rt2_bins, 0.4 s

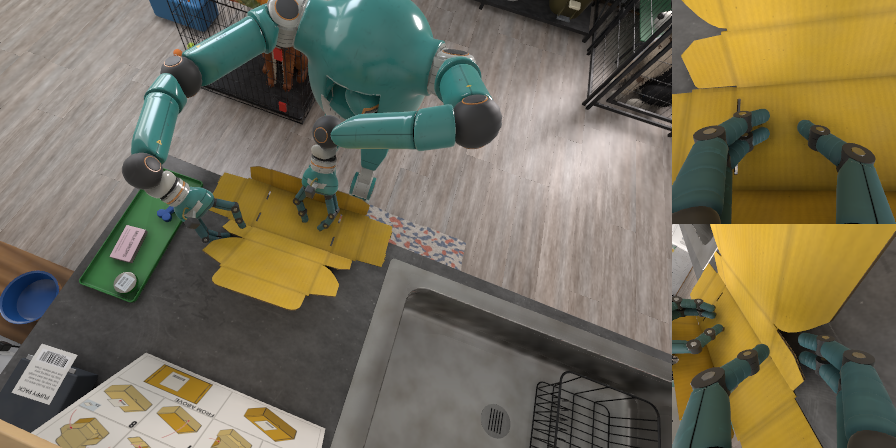R 645 -118 44, -3 67 -74, 76 -47 -45, 32, tips 0 -25 145, 12 24 147, -12 24 147. L 532 48 23, 55 10 -83, -1 -99 -13, 31, tips 0 24 145, 12 -24 147, -12 -24 147. Base. Camera 862 175 829, -39 -8 -92, -37 92 8

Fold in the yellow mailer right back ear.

0 99 127 132 122 144 114 191 128 128 128 128 128 128 128 128 128 128 128 128 128 128 128 164 128 128 128 128 128 128 128 128 128 128 128 128
